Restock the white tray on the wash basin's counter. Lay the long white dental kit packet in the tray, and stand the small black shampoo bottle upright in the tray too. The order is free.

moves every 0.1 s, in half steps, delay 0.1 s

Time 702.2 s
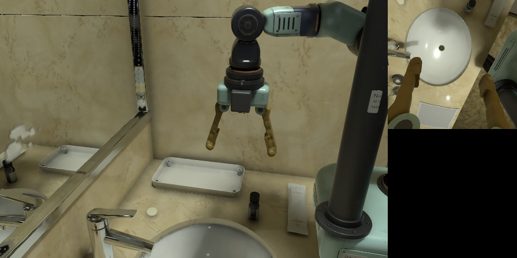C526 R520580389500600500597500476100e571527384

hold
R501504504500494500500
R504510512500482500497
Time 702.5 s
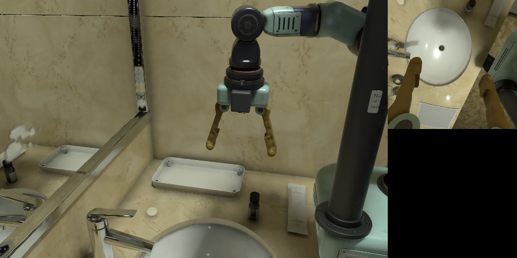C526 R520580389500600500597500477100e571527384

R507520522500468500500
R509528531500456500500
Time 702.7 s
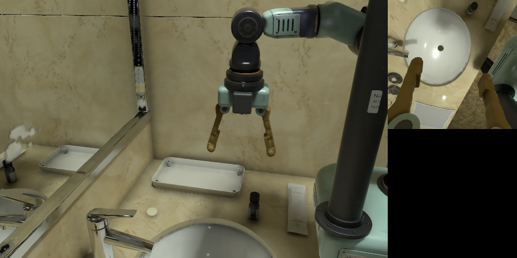C526 R521582390500600500599500485097e571527385

R511536537500446500500
R515540542500438500496
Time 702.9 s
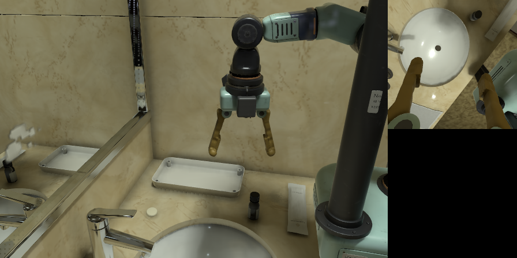C526 R522585394500600500600500503097e572527386

R518542542500434500500
R521542542501432502500
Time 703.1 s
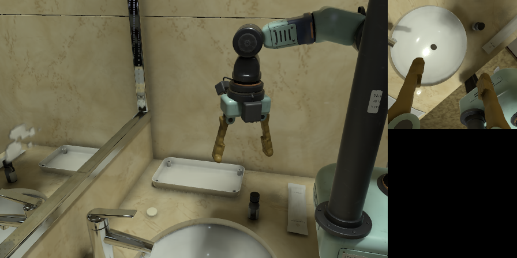C526 R523590399500600499596500527093e573526388

R522540541501432502500
R524540540503432500495
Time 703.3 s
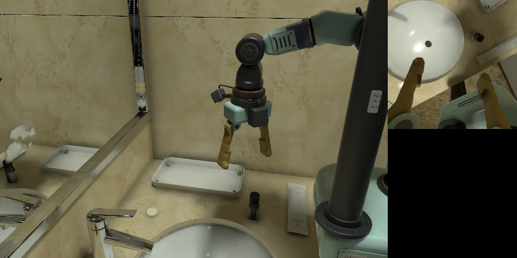C526 R525595403500600499586501550093e573526389

R527542537502432499500
R528542536502432499500
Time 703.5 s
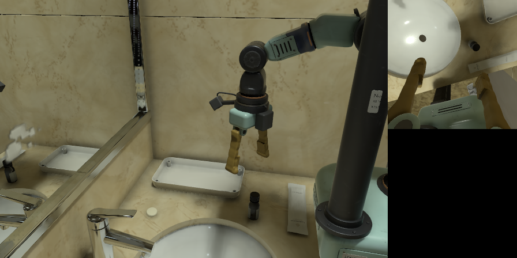C526 R528599408500600500571500570088e574526391

R531542537500432500500
R533542535501432502496
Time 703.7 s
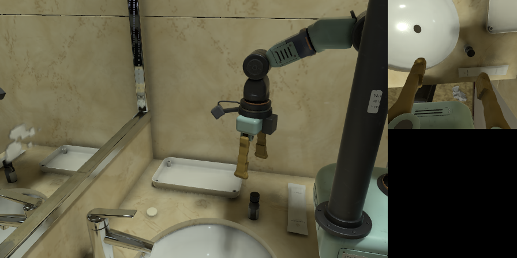C526 R531604412500600500551500586088e574526393

R536542533503432500500
R538542532502432499500
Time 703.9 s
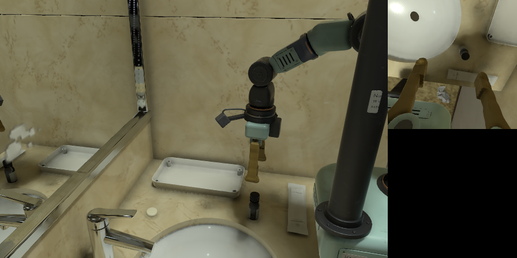C526 R535609416500600499528501596084e575526395

R540542532502432499497
R540542532500432500495
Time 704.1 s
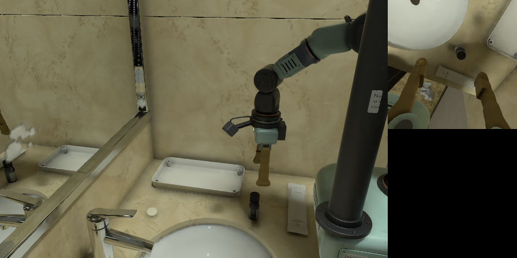C526 R539613419500600499503501600081e575527397

R543542529500432500500
R545542528503432500500
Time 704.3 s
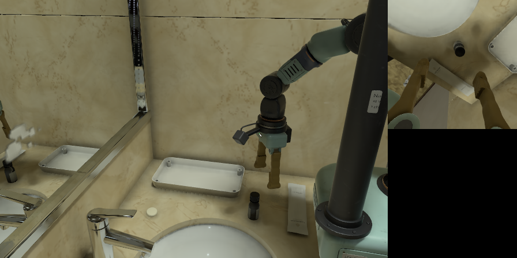C526 R543618422500600499477501597079e576527399

R548542526503432500500
R551540526502432499495
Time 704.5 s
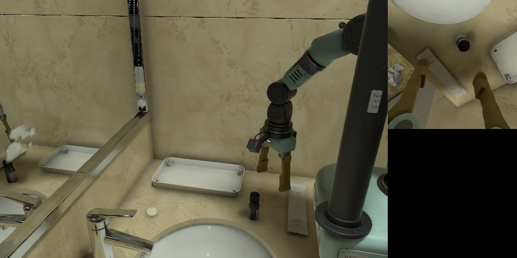C526 R548623426500600500453500589079e576528402

R553542525502432499500
R554542524502432499500
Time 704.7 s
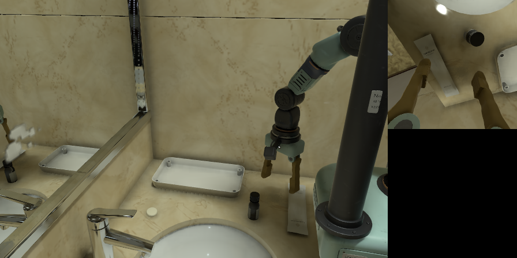C526 R554628428500600500433500574074e577529405

R553540522502436499500
R548534519502442499500
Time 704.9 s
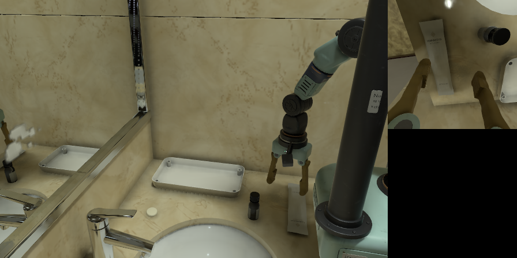C526 R559632431500600500416500555074e578531408

R540526515502454499500
R530520509502468499497
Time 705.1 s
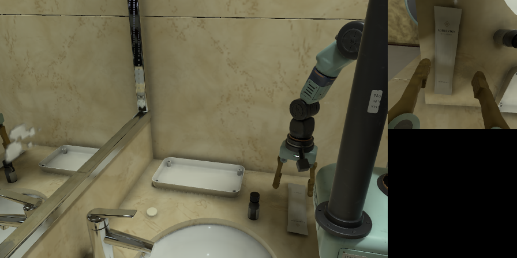C526 R564636433500600500407500537074e579532412

R518512504500480500497
R507504502
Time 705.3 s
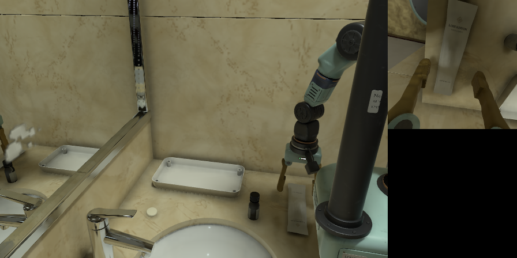C526 R567638434500600500404500527074e580533414

R501500502
hold
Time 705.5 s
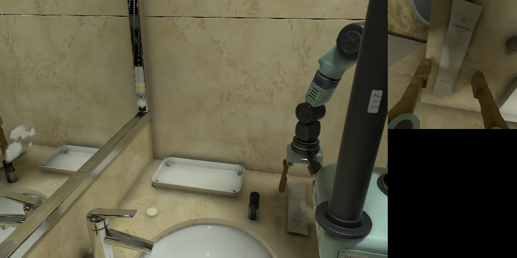C526 R568638434500600500403500525071e581534414

hold
hold
R503518498
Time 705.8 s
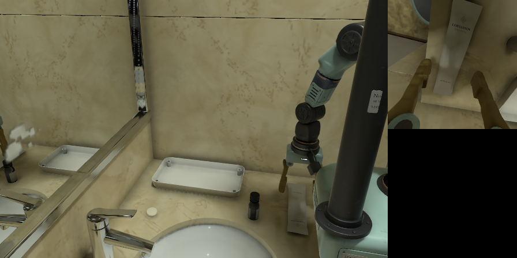C526 R568638434500600500403500525071e581534414

R505538496
R503546498
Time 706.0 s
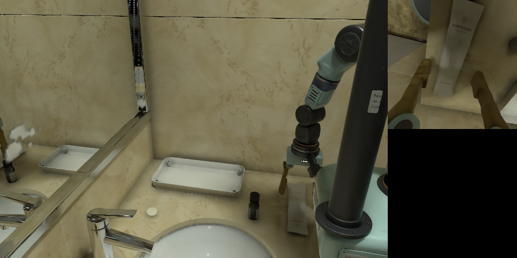C526 R568641434500600500403500525071e580535415

R503546500
R502538499
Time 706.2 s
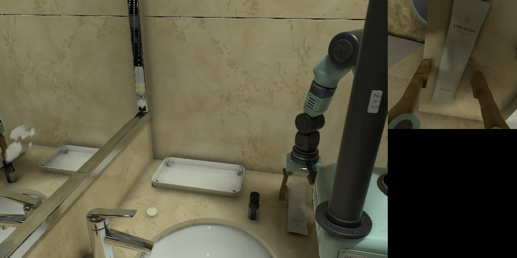C526 R568646434500600500403500526071e579538418

R500526500
R500514500
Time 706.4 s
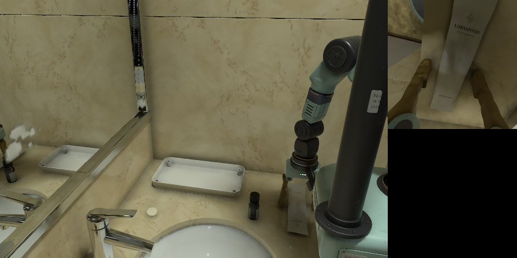C526 R568650434500600500403500526071e577542420

R500508500500500500490
R500508500500500500490
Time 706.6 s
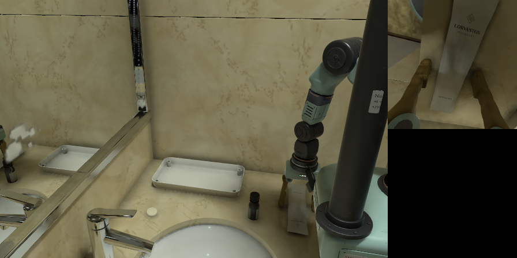C526 R568650434500600500403500526071e577543420

R500508500500500500490
hold
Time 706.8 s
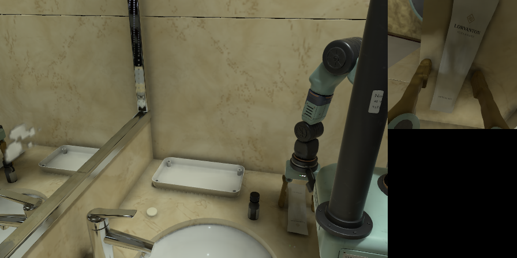C526 R568650434500600500403500525069e577543420

R498508501500502500490
R500508500500502500490
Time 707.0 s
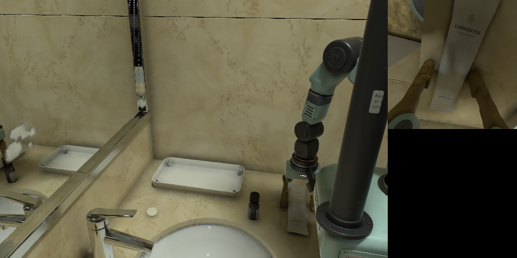C526 R568650433500600500403500525062e577543420

R500508500500502500490
R500508500500502500490
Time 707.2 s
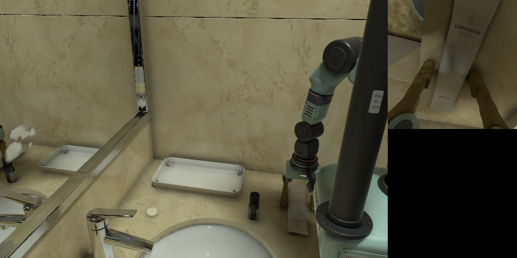C526 R568650433500600500403500525062e577542420

hold
R500510500500502500490
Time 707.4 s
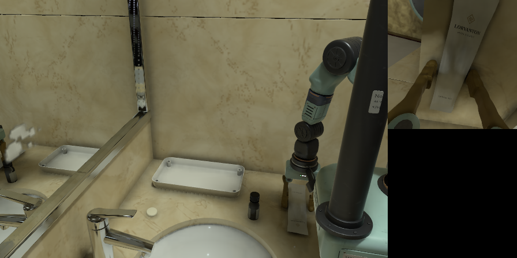C526 R568650433500600500403500525054e577542420

R500508500500502500490
R500508500500502500490
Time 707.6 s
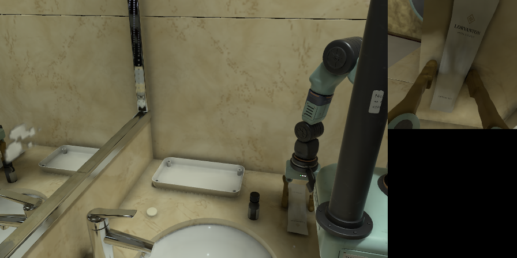C526 R568650433500600500403500525051e577542420

R500510500500500500490
R500508500500500500490
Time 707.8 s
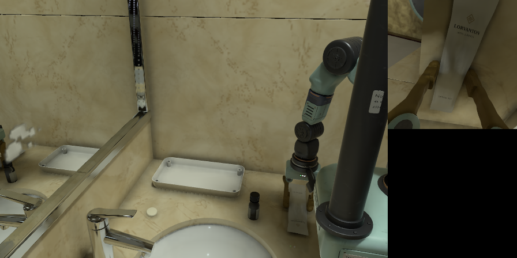C526 R568650433500600500403500526042e577542420

R500508500500500500490
R500508503500502500490
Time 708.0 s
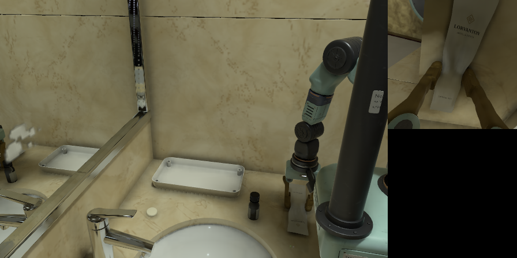C526 R568650433500600500403500525034e577542420

R501508502500502500490
R501508502500500500490
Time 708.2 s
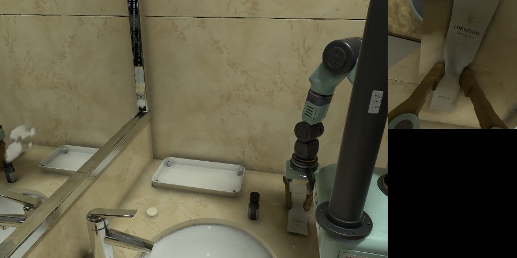C526 R568650433500600500403500526026e577543420

R501508502500500500490
hold
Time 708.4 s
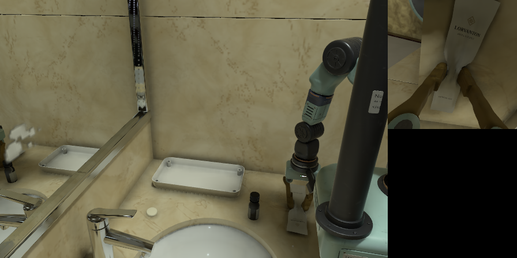C526 R568650433500600500403500526018e577543420

R498506501500500500497
hold
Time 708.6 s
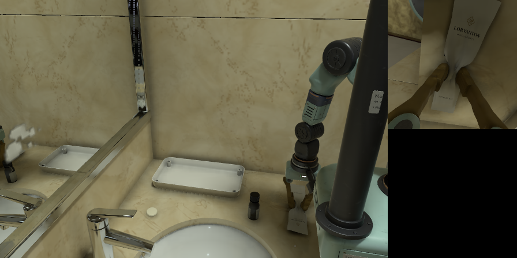C526 R568650433500600500403500526015e577543420

hold
hold
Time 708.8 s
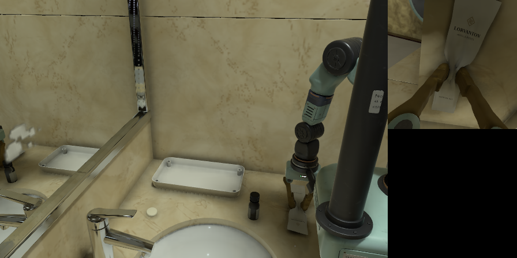C526 R568650433500600500403500526015e577543420

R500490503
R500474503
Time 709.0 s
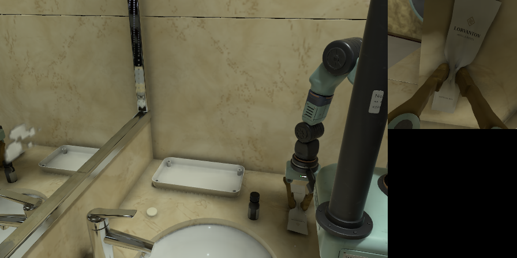C526 R568650433500600500403500526014e577543420

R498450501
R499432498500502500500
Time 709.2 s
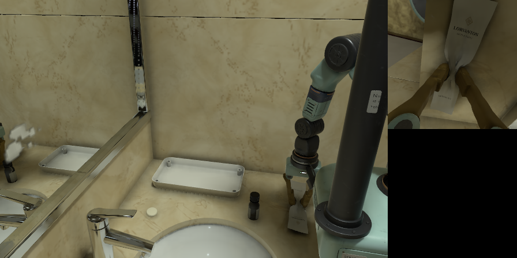C526 R568646434500600500403500526014e578541419

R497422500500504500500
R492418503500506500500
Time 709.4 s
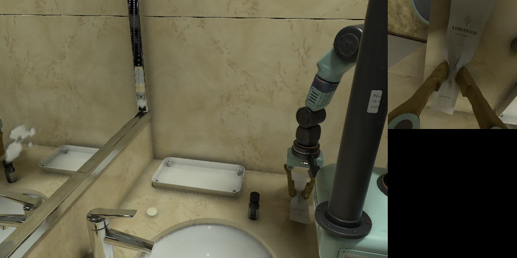C526 R568638434500600501404500526018e580535415

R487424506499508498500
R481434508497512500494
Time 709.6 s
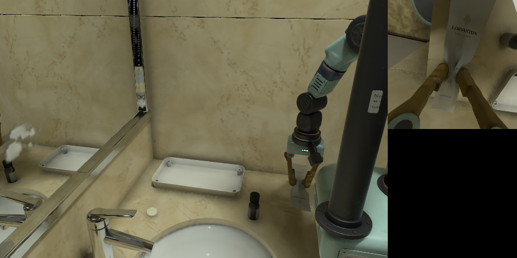C526 R567629434500600501404500529018e583530411

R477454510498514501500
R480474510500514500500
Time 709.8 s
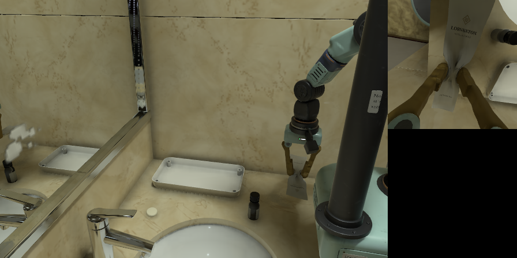C526 R565623435500600500406500533018e584527407

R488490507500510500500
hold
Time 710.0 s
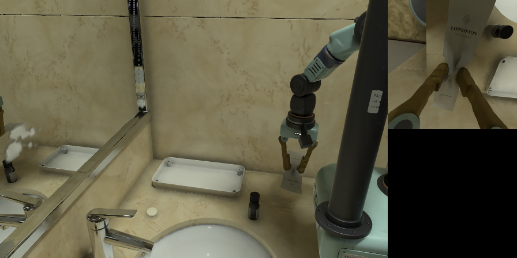C526 R563621436500600500407500538018e584526406

hold
hold
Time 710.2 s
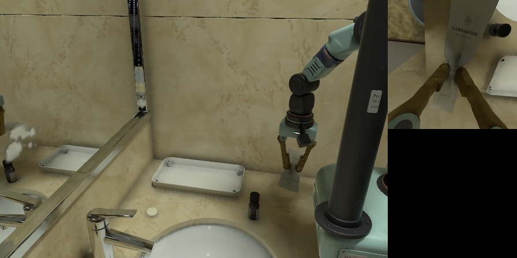C526 R562621436500600500408500539013e584527406

hold
hold
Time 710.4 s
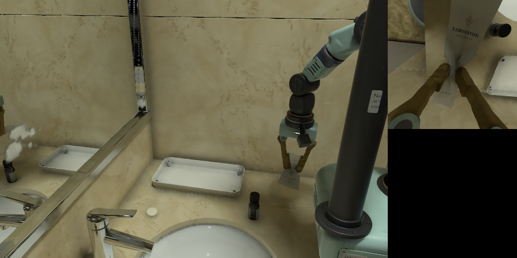C526 R563621436500600500408500539013e584527406

hold
hold
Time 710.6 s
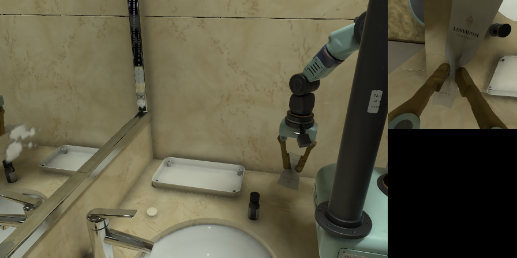C526 R562621436500600500408500539013e584527406

hold
hold
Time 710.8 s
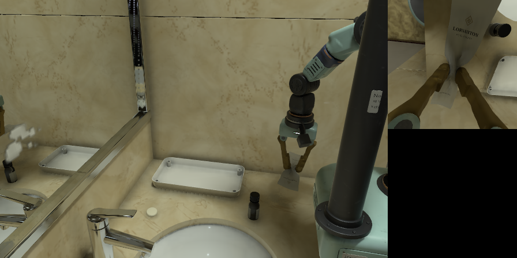C526 R562621436500600500408500539013e584527406

hold
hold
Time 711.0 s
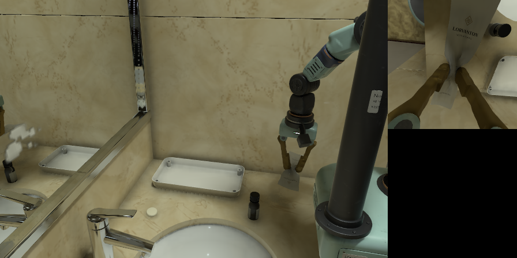C526 R563621436500600500408500539013e584527406

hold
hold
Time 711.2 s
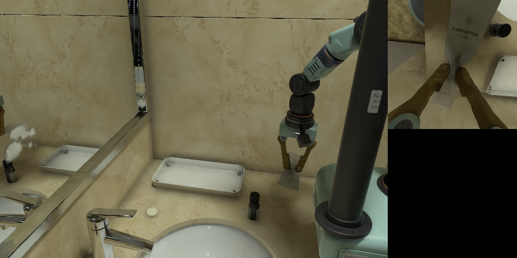C526 R562621436500600500408500539013e584527406

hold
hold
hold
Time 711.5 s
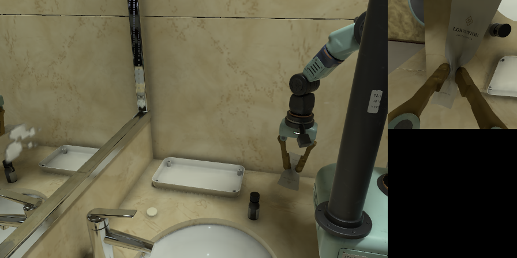C526 R563621436500600500408500539013e584527406

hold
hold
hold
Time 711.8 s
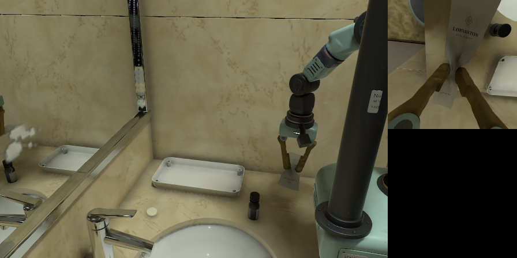C526 R562621436500600500408500539013e584527406

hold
R493500501497508502500
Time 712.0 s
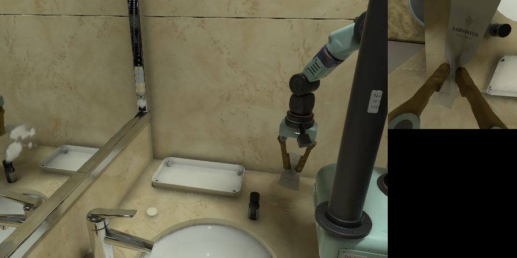C526 R562621436500600500408500539013e584527406

R486498501494516505500
R478498502492524506500
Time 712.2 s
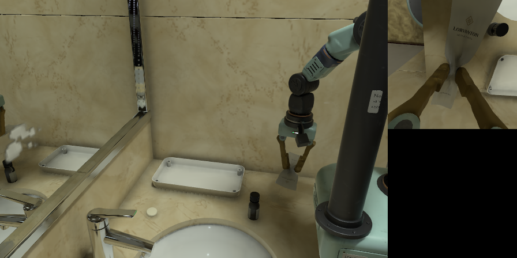C526 R561621436499600498409500542013e584527407

R472498504490530510500
R467498506489534511500
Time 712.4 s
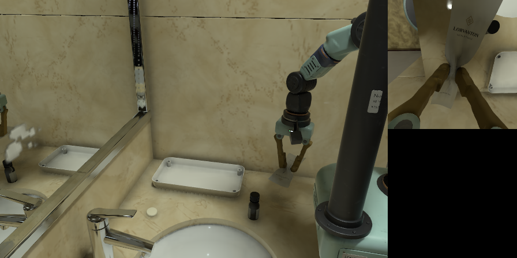C526 R559621436496600495414499551013e584528408

R465498507489536511500
R463498508491534512500
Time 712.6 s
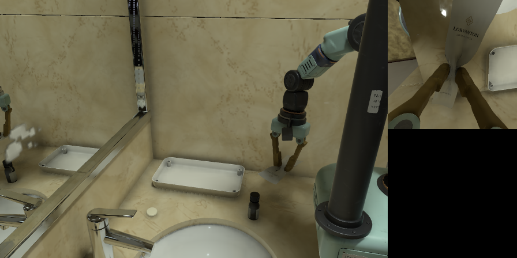C526 R555620437491599492422498562013e583529409

R463496508493534513500
R460496511494534515500
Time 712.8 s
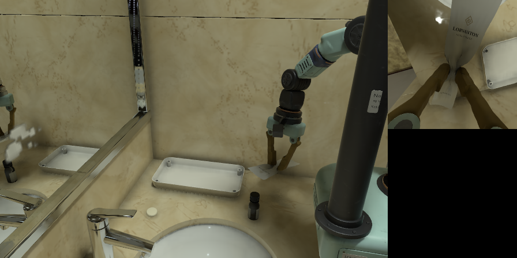C526 R551620438486598490430497572013e582530411

R459498512494534515500
R457498516494534515500
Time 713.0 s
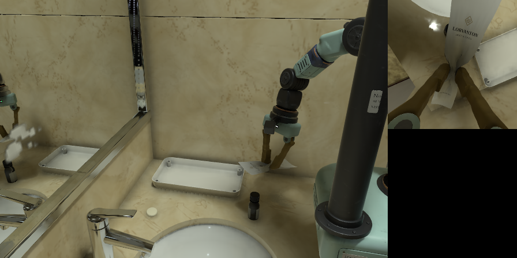C526 R547620439479597490440495580013e582531411

R455496517495534517500
R454496519497534515500
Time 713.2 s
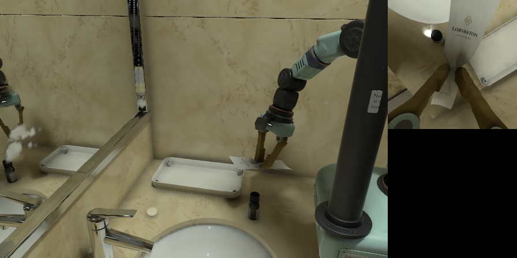C526 R542620441473596491452495587013e581532413

R450496524498534517500
R447496526498534517500
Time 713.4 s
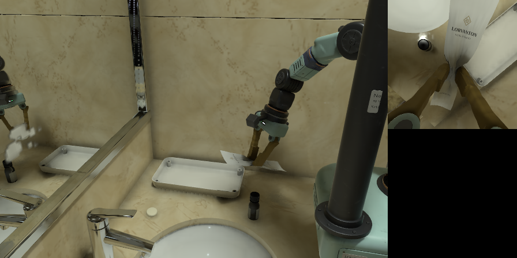C526 R536619443467594493464494593013e580533413

R443496532500534516500
R439496535502534516500
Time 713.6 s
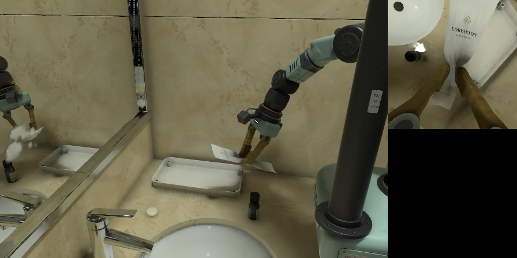C526 R530619446460592497476493597013e579535414

R437496539504534518500
R434496542504534518500
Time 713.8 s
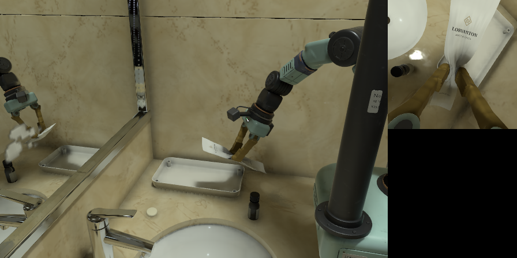C526 R524619450455589503489491599013e577537415

R433498545504534518500
R433508545505534516500
